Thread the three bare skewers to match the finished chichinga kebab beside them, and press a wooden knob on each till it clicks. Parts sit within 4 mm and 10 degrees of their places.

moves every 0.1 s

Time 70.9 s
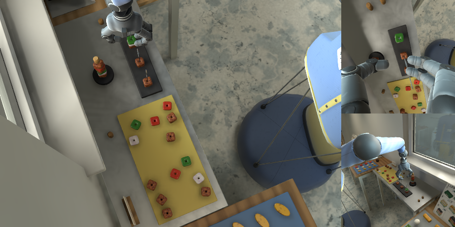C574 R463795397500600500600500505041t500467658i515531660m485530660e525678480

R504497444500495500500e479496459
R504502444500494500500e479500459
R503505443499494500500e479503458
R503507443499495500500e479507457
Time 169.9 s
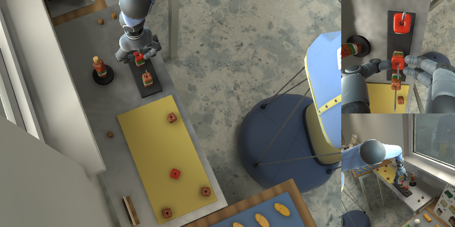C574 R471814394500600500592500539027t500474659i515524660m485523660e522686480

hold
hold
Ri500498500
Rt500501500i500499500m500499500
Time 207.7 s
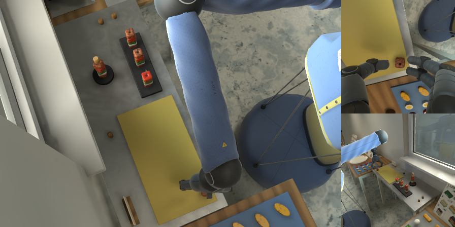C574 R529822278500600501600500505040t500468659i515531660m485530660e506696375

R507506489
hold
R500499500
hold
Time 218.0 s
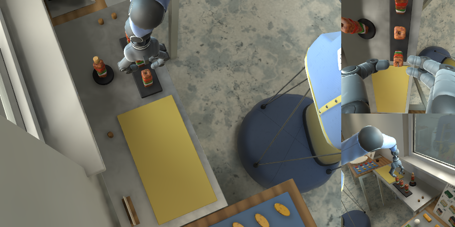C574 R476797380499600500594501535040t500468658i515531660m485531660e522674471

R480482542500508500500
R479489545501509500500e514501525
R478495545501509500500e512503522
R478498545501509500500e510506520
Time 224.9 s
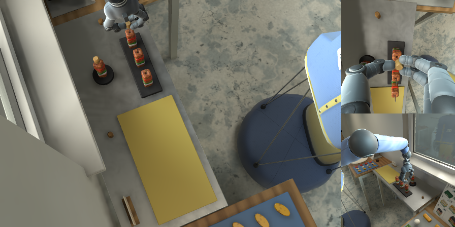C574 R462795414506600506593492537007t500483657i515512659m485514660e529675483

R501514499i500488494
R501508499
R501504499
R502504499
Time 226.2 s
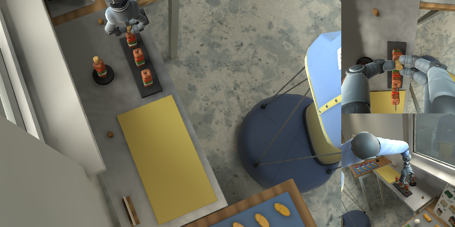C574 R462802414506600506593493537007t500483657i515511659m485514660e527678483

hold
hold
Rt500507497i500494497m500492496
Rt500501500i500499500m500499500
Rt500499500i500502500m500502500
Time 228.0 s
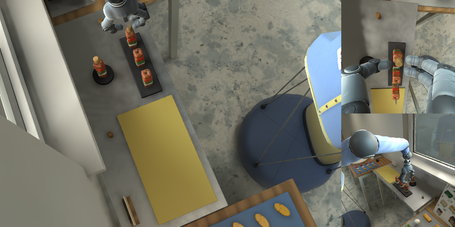C574 R461796416505600505593493537031t500473658i515526660m485525660e529675484

R478488518499500501500
R468498526499500501500e498505500
R463510531499500501500e494511499
R462519530499500502500e491516498
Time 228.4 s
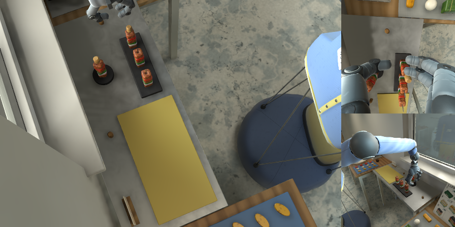C574 R446797427504600503593495537031t500473658i515526660m485525660e528677484

R465527528499500503500e490521499
R468532525499499503500e488533503
R474537522499499503500e488540506
R478544519499500503500e489542506
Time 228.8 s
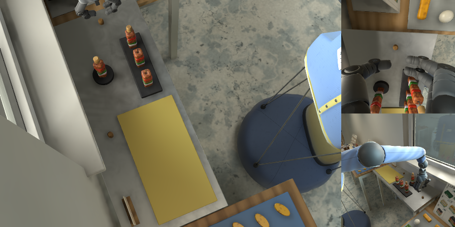C574 R433812437502600501593498538031t500473658i515526660m485525660e524688484

R485541513499501503500e491541506
R492532507e493535505
R497519503e496520502
R500508500e498509500
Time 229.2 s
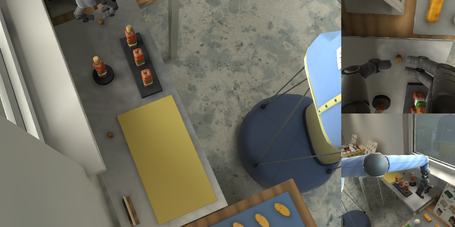C574 R429825441500600500593500537031t500473658i515526660m485525660e521700486

Re499505500
hold
hold
R501505498
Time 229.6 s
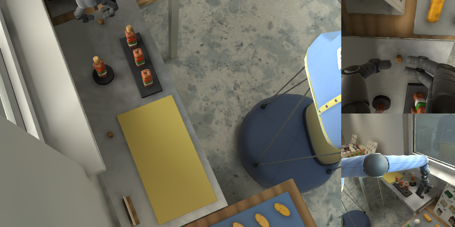C574 R429825441500600500593500537031t500473658i515526660m485525660e521701486

R501512498
R502518498
R502520498
R501517498
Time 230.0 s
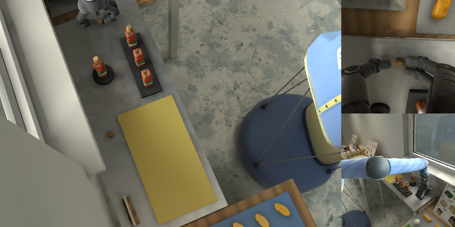C574 R429833440500600500593500537031t500473658i515526660m485525660e520705486

R501511499
R501503499
hold
hold
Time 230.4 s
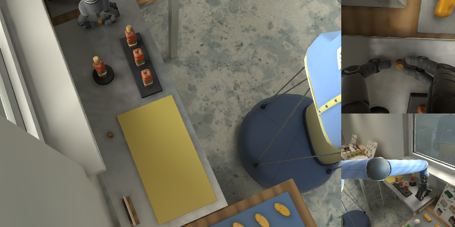C574 R429835440500600500593500537031t500473658i515526660m485525660e519707485

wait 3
Rt500505500i500495500m500495500
hold
Rm500495500
Rt500503500i500495500m500495500
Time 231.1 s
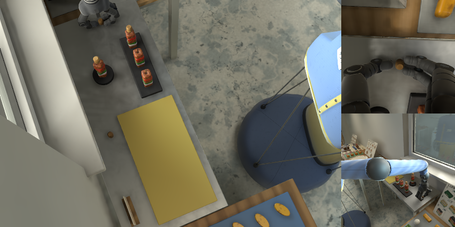C574 R429835440500600500593500537022t500477658i515522660m485521660e519707485

Rm500495500
Rt500503500i500495500m500495500
Rt500503500i500495500m500495500
Rt500504500i500495500m500495500
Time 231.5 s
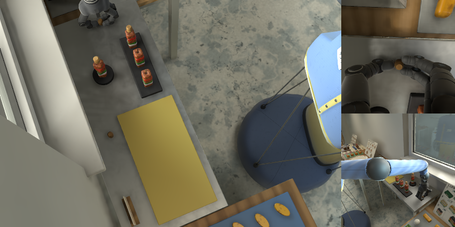C574 R429835440500600500593500537014t500480659i515517660m485515660e519707485

Rt500504500i500495500m500495500
Rt500501498i500499499m500499499
Rt500505496i500496497m500496497
Rt500509494i500493495m500493495
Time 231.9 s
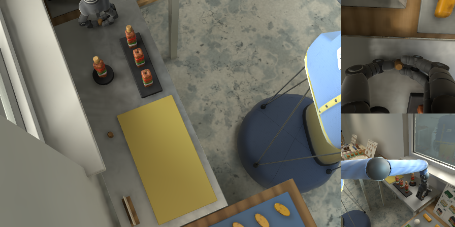C574 R429835440500600500593500537011t500481659i515515660m485514660e519707485

Rt500511494i500492495m500492495
Rt500511495i500491496m500491496
R501495500t500510496i500490496
R501490500
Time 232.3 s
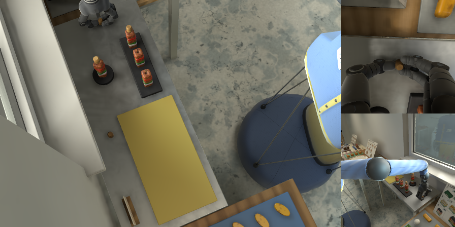C574 R429835440500600500593500537007t500484657i515515659m485512659e519707485

R502479499
R503465497
R506455494500500499500e504479498
R510450489500500498500e503475495
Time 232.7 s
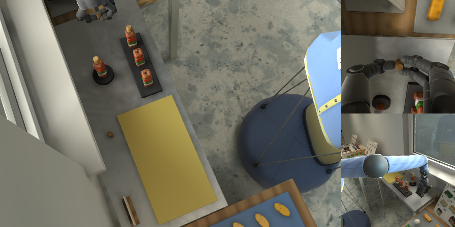C574 R430825440499600500593500537007t500483657i515514660m485512659e522700487

R515451483501500497500
R519453477501500497500
R525459472502500496500
R528464467e500479488
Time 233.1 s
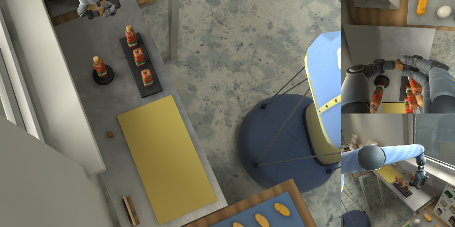C574 R438803431503600501593497537007t500483657i515514660m485512659e524689486

R531470463501500496500e501471483
R534475461501500496500e500473482
R535480460501500496500e498481484
R536485459501500496500e498478480
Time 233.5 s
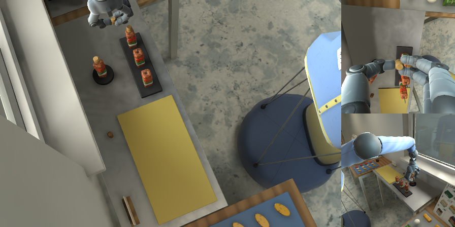C574 R449793417506600503593493537007t500483657i515514660m485512659e525678480

R536489460501500496500e497480479
R536491459501500497500e495488481
R531495464500500497500i500489494e495496487
R523497473
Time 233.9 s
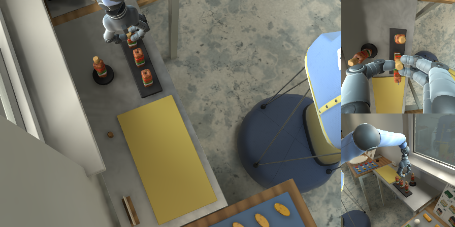C574 R464789401510599505592489537007t500483657i515514660m485512659e525671473

R515498483
R510499490
R506499494
hold
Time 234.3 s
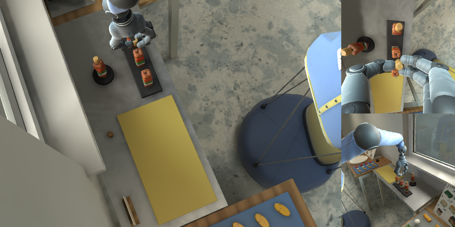C574 R470789394511599505592488537007t500483657i515514660m485512659e524671472

hold
hold
R502508500499500500500t500512494i500486492m500489495
R502517500498500501500t500513493m500489494
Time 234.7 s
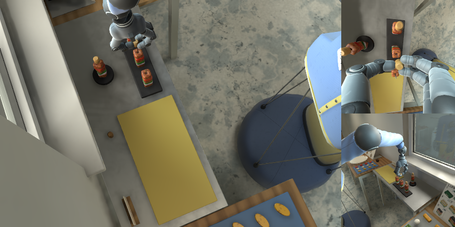C574 R470792394511599504592488537007t500483657i515514660m485511659e524672472

R501521501498500501500i500486491
R501519500
R501514499
R501508498
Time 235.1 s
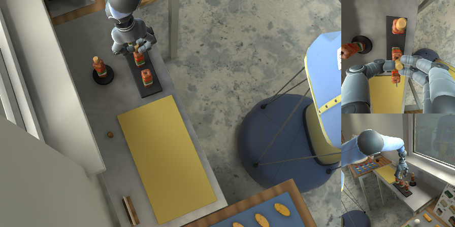C574 R470799394511599502592489537007t500483657i515514660m485511659e522677474

R501504499
R502505499
R501505499
R501505499
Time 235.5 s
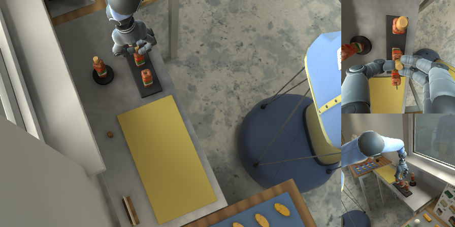C574 R470802394511599502592489537007t500483657i515514660m485511659e522679474

R501505499
R502505499
hold
hold
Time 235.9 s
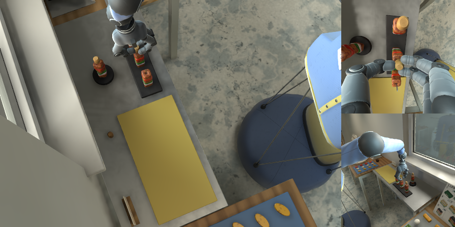C574 R470803394510599502592490537007t500484657i515515659m485511659e522679475

R502500498e500499499
R502497498
R502496498
hold
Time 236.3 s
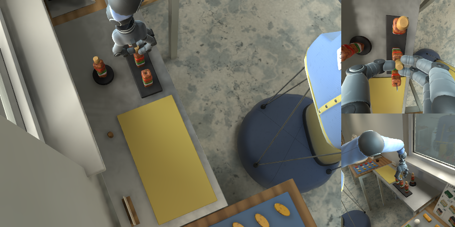C574 R470802394510599502592490537007t500484657i515515659m485511659e522678474

hold
Rt500507497i500492496m500495497
Rt500500499i500499500m500499500
Rt500498500i500501500m500501500
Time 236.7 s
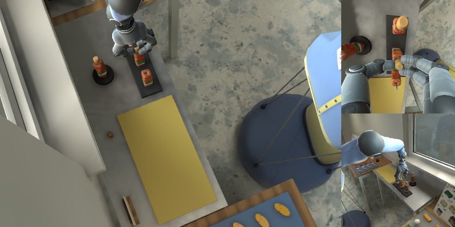C574 R470802394510599502592490537008t500483657i515515660m485512660e522678474

Rt500497500i500503500m500502500
R501498499t500497500i500504499m500504499
Rt500493500i500508499m500511499
Rt500492501i500510500m500514500
